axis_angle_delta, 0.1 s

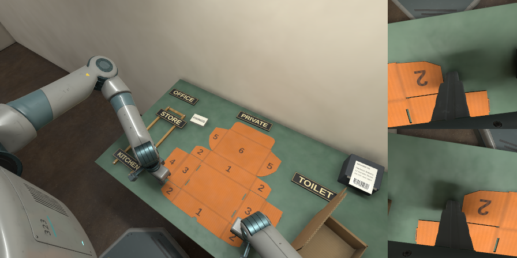R 461 -322 12, 0 -1 -100, -15 99 -1, 0. L 394 97 12, 0 1 -100, -15 99 1, 0. Base. Camera 287 -339 946, 35 46 -81, 71 -70 -9

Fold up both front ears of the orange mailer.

right position: -0.1 0.9 -0.1; rotation: 1.00 -0.05 0.07 0.3
left position: 0.2 -0.9 -0.1; rotation: -0.47 0.87 0.16 0.2
base: 0.0 0.0 0.0
